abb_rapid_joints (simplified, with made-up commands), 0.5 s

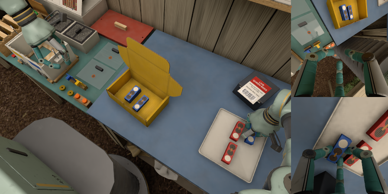R joints 90 44 -117 56 -97 80 70, 587 -444 822, 0 0 -100, -9 100 0, 29, tips 0 -28 147, 18 12 145, -15 11 145. L joints 99 68 -83 122 -93 99 -61, 377 240 1041, -4 -42 -91, 8 -91 42, 34, tips 0 25 147, 21 -12 147, -22 -13 147. Torso joints 344. Base. Camera 208 -245 1524, 37 29 -88, 54 -84 -5
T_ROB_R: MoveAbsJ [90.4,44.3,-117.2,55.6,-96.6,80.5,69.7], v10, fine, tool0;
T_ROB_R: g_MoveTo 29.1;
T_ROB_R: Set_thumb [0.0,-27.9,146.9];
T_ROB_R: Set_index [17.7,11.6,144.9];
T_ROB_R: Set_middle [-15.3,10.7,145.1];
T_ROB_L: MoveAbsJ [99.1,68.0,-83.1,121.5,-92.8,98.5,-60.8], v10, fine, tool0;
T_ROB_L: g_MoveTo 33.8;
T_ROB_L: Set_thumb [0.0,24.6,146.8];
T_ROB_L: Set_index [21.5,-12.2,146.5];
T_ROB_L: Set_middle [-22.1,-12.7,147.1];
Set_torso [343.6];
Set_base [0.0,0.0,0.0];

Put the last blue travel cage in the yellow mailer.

T_ROB_R: MoveAbsJ [94.0,46.1,-118.0,59.9,-98.0,82.7,71.1], v50, fine, tool0;
T_ROB_R: g_MoveTo 13.7;
T_ROB_R: Set_thumb [0.0,-16.5,142.9];
T_ROB_R: Set_index [18.0,4.8,143.8];
T_ROB_R: Set_middle [-15.4,2.5,143.2];
T_ROB_L: g_MoveTo 34.4;
T_ROB_L: Set_thumb [0.0,24.8,146.9];
T_ROB_L: Set_index [22.3,-12.5,146.9];
T_ROB_L: Set_middle [-22.5,-12.7,146.6];
Set_base [0.0,-0.1,0.0];
